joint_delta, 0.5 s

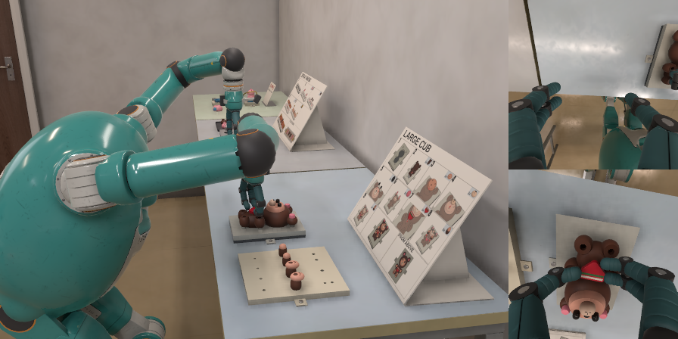R joints 127 39 -81 105 100 -85 -13, 426 36 57, 1 0 -100, -29 96 0, 26, tips 0 -24 130, 12 17 130, -12 21 132. L joints 134 100 -75 124 -62 101 -28, 385 293 194, 0 0 -100, 9 -100 0, 94, tips 0 56 146, 12 -55 147, -12 -55 147. Torso joints 348. Base. Camera 371 -1196 596, 4 95 -32, 100 -5 -2

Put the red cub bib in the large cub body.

R509489507488509493502514t500494500i500511500m500506499 L500500500500500500500501t500501500i500500500m500500500 B500500500
